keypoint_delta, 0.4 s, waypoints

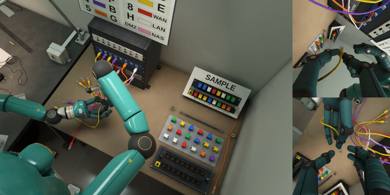R -129 970 459, 1 100 0, -34 0 94, 31, tips 0 -25 146, 12 23 147, -12 23 146. L -145 1003 443, 96 3 27, -11 -86 50, 12, tips 0 7 145, 12 -11 143, -12 -33 147. Base. Camera 1171, 3 90 43, 100 -3 0

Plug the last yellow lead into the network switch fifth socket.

R547494445543497554515490538i500500500m500500500 L500483520494521516492500528t500485493i500521488m500500500 B500500500
